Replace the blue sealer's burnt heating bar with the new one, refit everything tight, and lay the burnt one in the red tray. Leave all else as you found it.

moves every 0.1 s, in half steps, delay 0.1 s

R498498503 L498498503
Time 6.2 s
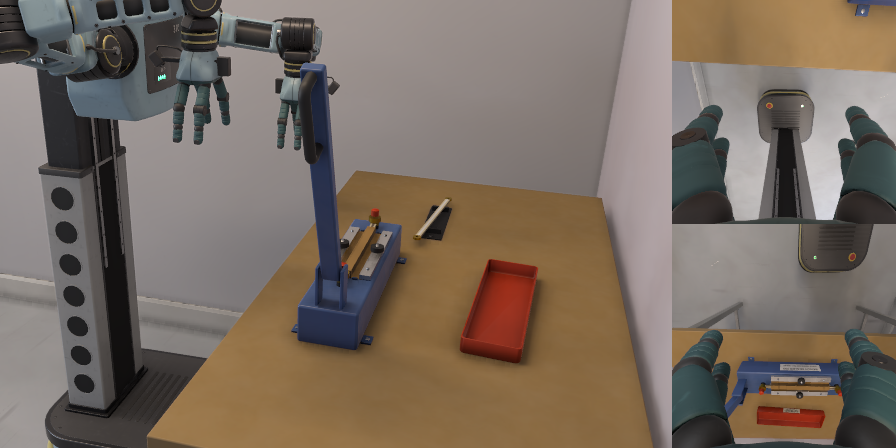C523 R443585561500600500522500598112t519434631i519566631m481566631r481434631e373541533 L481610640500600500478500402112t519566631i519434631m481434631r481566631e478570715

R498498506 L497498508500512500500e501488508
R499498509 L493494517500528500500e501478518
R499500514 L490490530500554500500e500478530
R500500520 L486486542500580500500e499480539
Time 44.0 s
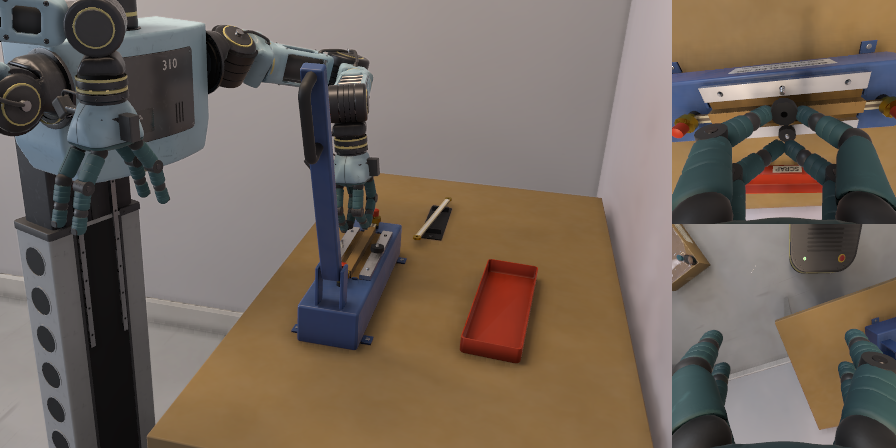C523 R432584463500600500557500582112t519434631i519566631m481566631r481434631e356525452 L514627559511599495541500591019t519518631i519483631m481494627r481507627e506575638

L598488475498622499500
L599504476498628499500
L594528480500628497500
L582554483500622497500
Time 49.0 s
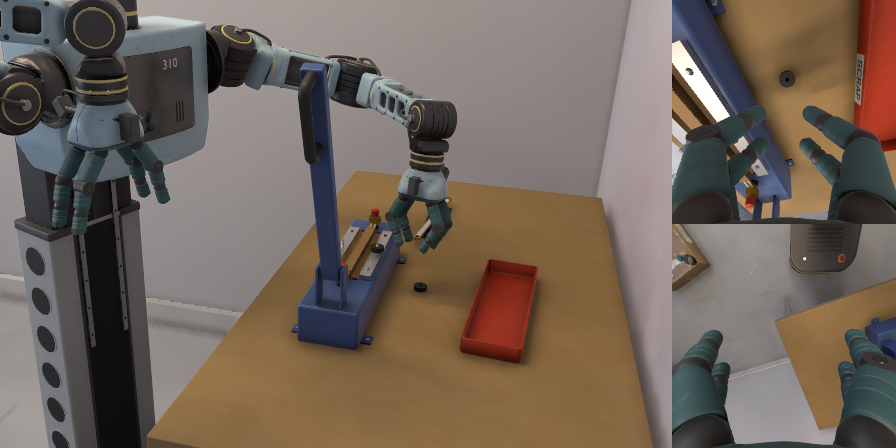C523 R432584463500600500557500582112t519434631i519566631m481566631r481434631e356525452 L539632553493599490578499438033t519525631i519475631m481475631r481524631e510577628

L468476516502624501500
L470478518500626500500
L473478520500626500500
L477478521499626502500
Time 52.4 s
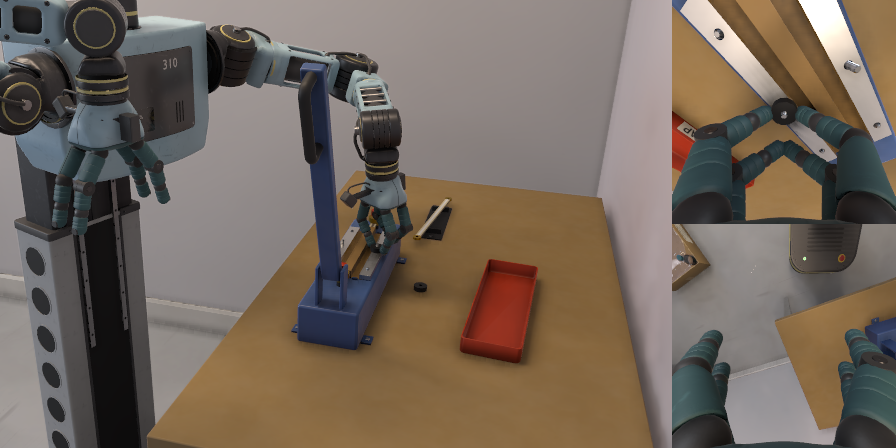C523 R432584463500600500557500583112t519434631i519566631m481566631r481434631e356525452 L526637560509599509433500574018t519517630i519483630m481495626r481505626e510575631

L480498507500358500500t500478490i500534481m500520488r500481488
L479498502500356500500t500479491i500533482m500519489r500481489e501502498
L478498499498356499500t500480491i500532483m500518490r500482490
L479496495500356500500t499480492i500531484m500517490r500483490
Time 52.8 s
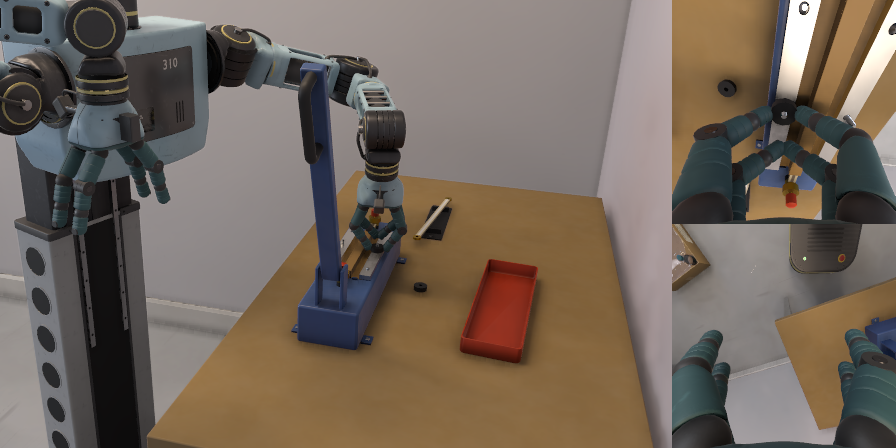C523 R432584463500600500557500583112t519434631i519566631m481566631r481434631e356525452 L522637561500599513400500499018t519517630i519483630m481495626r481505626e510577630

L483498490500356500500t499481493i500530485m500516491r500484491
L485498487500356500500i500529485m500515491r500485491
L487498483500358500500t500482492i500528486m500514492r500486492
L490498483500358500500t501484493i500526488m500512493r500488493
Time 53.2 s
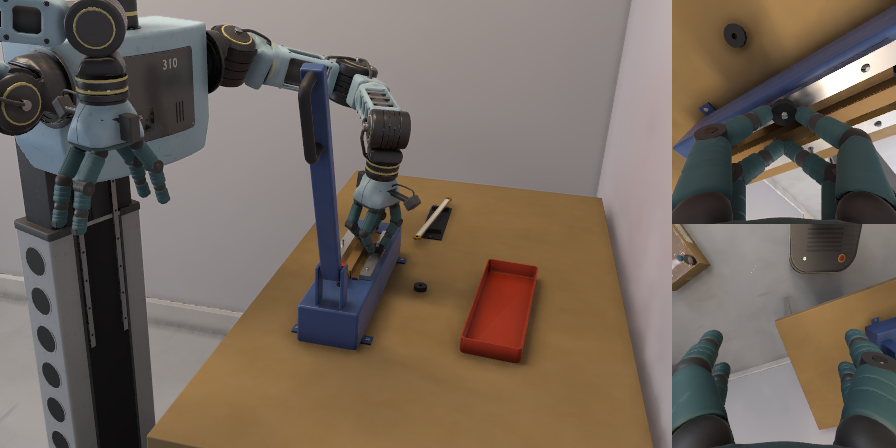C523 R432584463500600500557500582112t519434631i519566631m481566631r481434631e356525452 L519637559490599508437500422018t518517630i519483630m481495627r481505626e509578630

L496498482500358500500t501485494i500524489m500511494r500489494
L501498481500356500500m500510495r500490495
L506498482500356500500
L509498484498356499500t500486495i500523490
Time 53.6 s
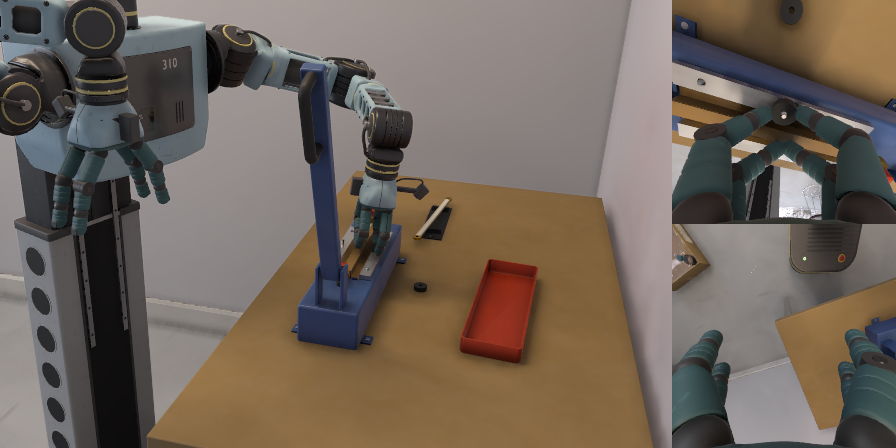C523 R432584463500600500557500582112t519434631i519566631m481566631r481434631e356525452 L518637556487599498518501402019t519517630i519482631m481494627r481505627e508579632

L512498487498356499500
L515498489500356500500m500509495r500491495e497496508
L518498493500358500500t500487495m500509496r500491496
L518498499500358500500i500522491m500508496r500492496
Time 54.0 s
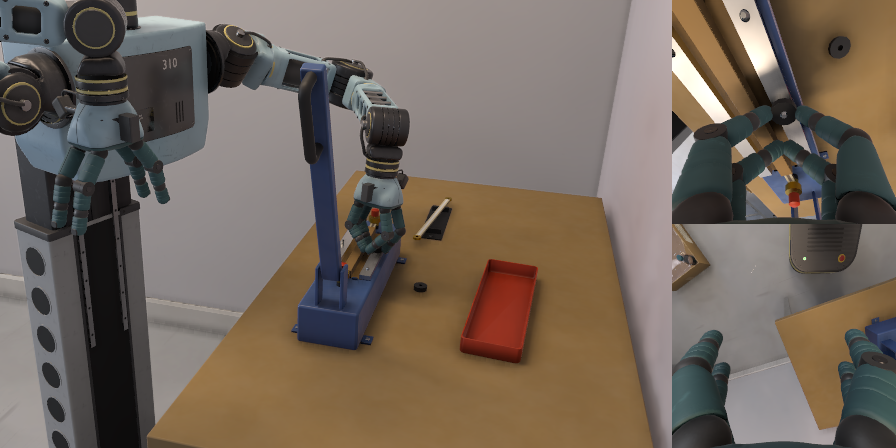C523 R432584463500600500557500582112t519434631i519566631m481566631r481434631e356525452 L520637553493599490581500442019t519517630i519482631m481494627r481506627e507579633

L518498503500358500500
L518498506500356500500
L517498510500356500500
L514498515500356500500
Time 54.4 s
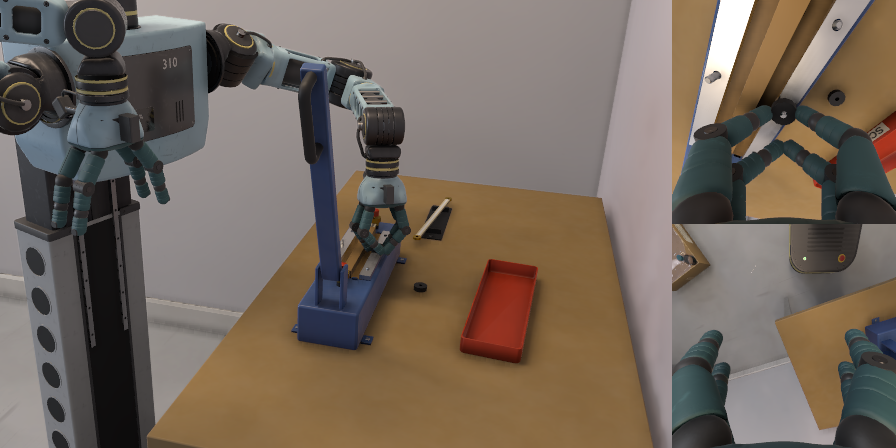C523 R432584463500600500557500582112t519434631i519566631m481566631r481434631e356525452 L524636552504599488594500534019t519517630i519482631m481494627r481506627e507579634

L511498518500358500500
L507498518500366500500t499488496i500521491m500507497r500493497
L502498514500406500500
L501498508500450500500
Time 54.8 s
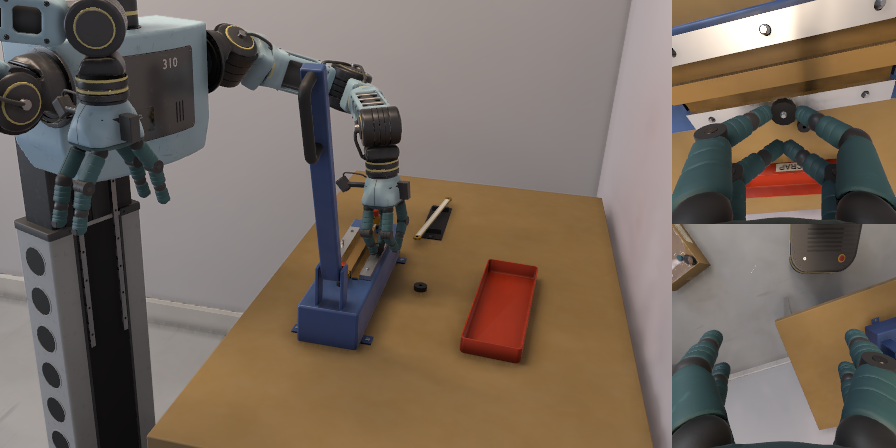C523 R432584463500600500557500582112t519434631i519566631m481566631r481434631e356525452 L527636555511599496535500594019t519517630i519482631m481494627r481506627e507581633

Lt500488496
L499498502
Lt500489496i500520492m500506497r500494497
Lt500491498i500515495m500505498r500495498
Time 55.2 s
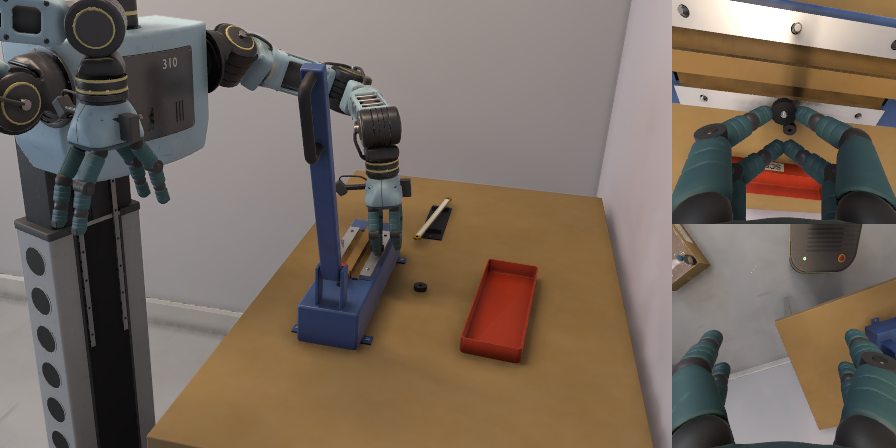C523 R432584463500600500557500583112t519434631i519566631m481566631r481434631e356525452 L527636556512599498514500599019t518517631i519482631m481494627r481506627e507582633

L499494502t500497499i500505498m500502499r500498499
L497492500500508500500t500501500i500499500m500499500r500501500
L496494495500546500500t500503500i500497500m500497500r500503500
L494494488500592500500t500505500i500496500m500495500r500505500e504484505
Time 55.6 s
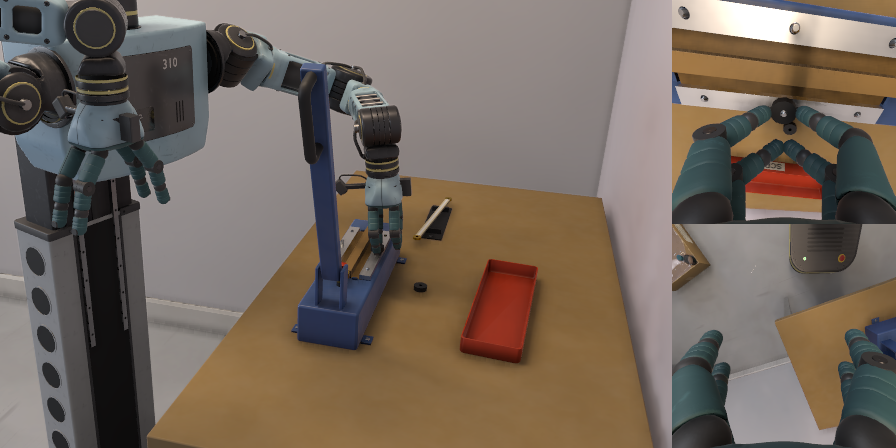C523 R432584463500600500557500582112t519434631i519566631m481566631r481434631e356525452 L527636556512599498517500599023t519519631i519480631m481493628r481507628e507582633

L489498485500624500500t500506500i500495500m500488502r500512502
L486498485498634499500t500503500i500497500m500488503r500512503
L484498488498636499500i500499500m500489503r500511503
L482498494500638500500
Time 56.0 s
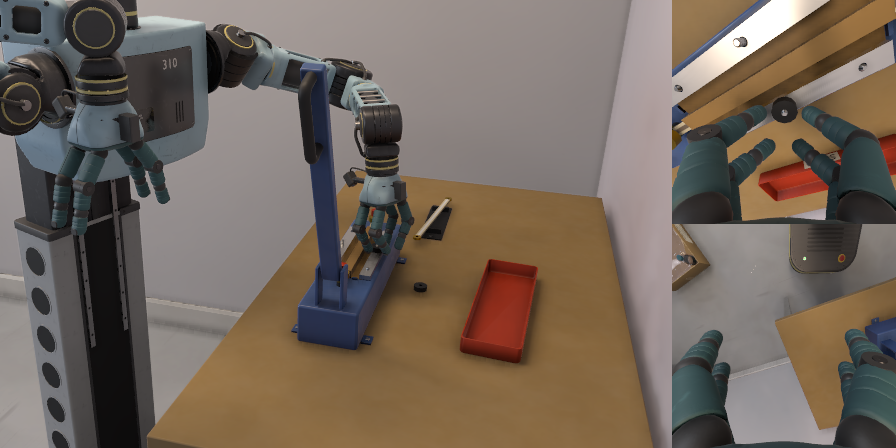C523 R432584463500600500557500582112t519434631i519566631m481566631r481434631e356525452 L525635553507599490578500563032t519524631i519476631m481482630r481518630e507580634

L480500497500638500500m500496501r500504501
L478500499500638500500
L480500503498638499500
L480498507500638500500m500499500r500501500
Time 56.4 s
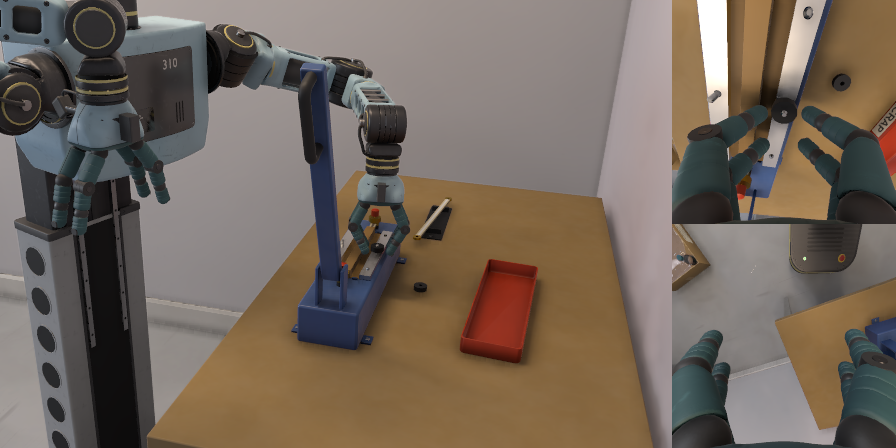C523 R432584463500600500557500582112t519434631i519566631m481566631r481434631e356525452 L522636552498599488599500484031t519524631i519477631m481477631r481523631e507579634

L482498511500638500500
L484498515500638500500
L488500516500638500500
L491500519500638500500
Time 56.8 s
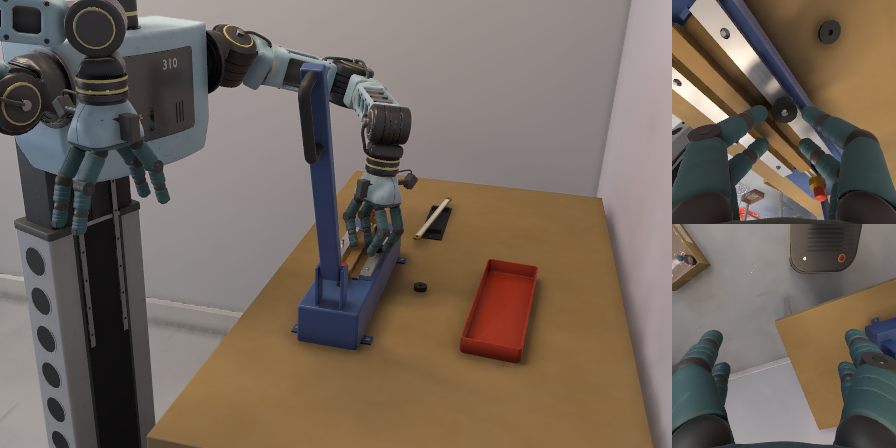C523 R432584463500600500557500582112t519434631i519566631m481566631r481434631e356525452 L519635554489599494554500416031t519524631i519477631m481476631r481523631e508579633

L496500519500638500500e508492489
L499498522500638500500
L503498520500638500500
L506498519500638500500
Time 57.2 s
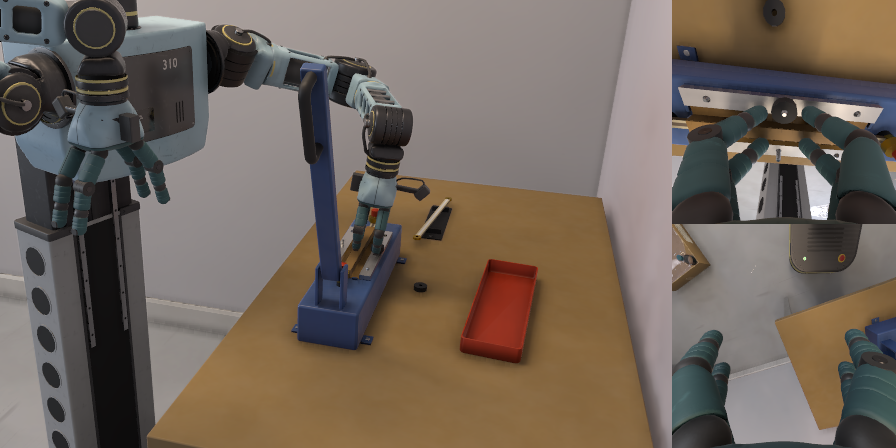C523 R432584463500600500557500582112t519434631i519566631m481566631r481434631e356525452 L518636558488599504474500403031t519524631i519477631m481476631r481523631e509578631

L511498515500638500500
L514500515500638500500
L516500509500638500500
L517500507500638500500
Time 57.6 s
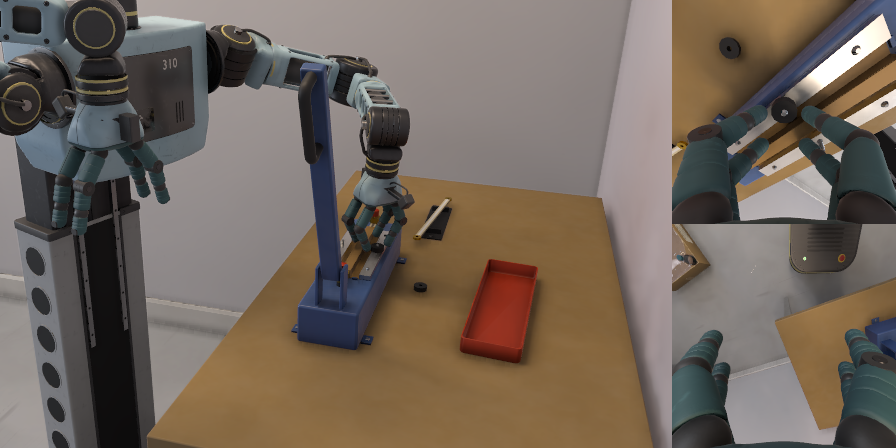C523 R432584463500600500557500582112t519434631i519566631m481566631r481434631e356525452 L521635561495599511411500455031t519524631i519477631m481476631r481524631e510577630

L518498503500638500500
L518498499500636500500
L516500495500636500500
L514502491500638500500
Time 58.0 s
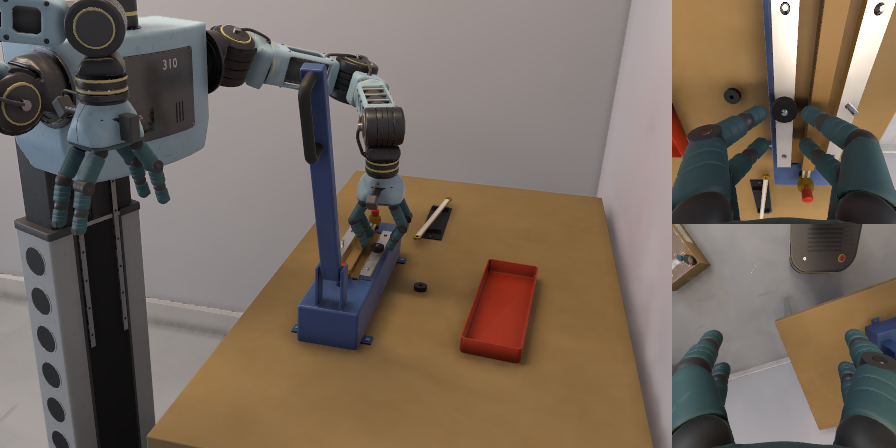C523 R432584463500600500557500582112t519434631i519566631m481566631r481434631e356525452 L524635561504599512407500536031t519524631i519477631m481476631r481524631e510576630

L512502487500638500500
L511504485498630499500
L504502491498592499500
hold
